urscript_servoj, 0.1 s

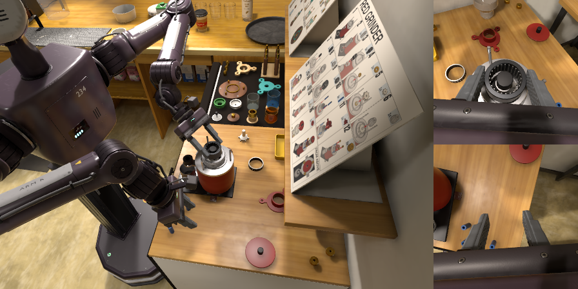R joints 115 40 -107 107 -66 5 -54, 538 -104 197, 32 20 -93, 53 -85 0, 47. L joints 114 59 -114 138 -51 -39 -36, 491 130 199, 76 -20 -62, -26 -97 0, 58. Torso joints 774. Base. Camera 778 -349 856, -32 57 -76, 91 41 -7
servoj([2.0016, 0.6988, -1.8596, 1.8674, -1.1505, 0.0836, -0.9339]) # right
rq_move(147) # right
servoj([1.9980, 1.0228, -1.9919, 2.4169, -0.8922, -0.6863, -0.6300]) # left
rq_move(122) # left
set_torso([0.774])
set_base([0.000, 0.000, 0.0000])

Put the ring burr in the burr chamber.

servoj([1.9975, 1.0273, -1.9921, 2.4164, -0.8885, -0.6857, -0.6363]) # left
rq_move(145) # left
set_base([0.000, 0.000, -0.0002])
